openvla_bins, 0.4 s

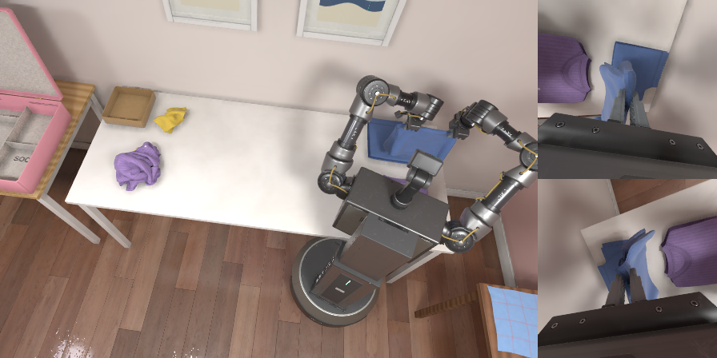R 824 -206 1546, 1 25 97, -19 95 -24, 10. L 629 -243 1559, 1 24 97, 19 -95 24, 10. Base. Camera 2344, 4 -48 -88

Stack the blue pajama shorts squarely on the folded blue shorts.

128 128 128 128 128 128 14 128 129 128 128 128 128 13 140 128 145
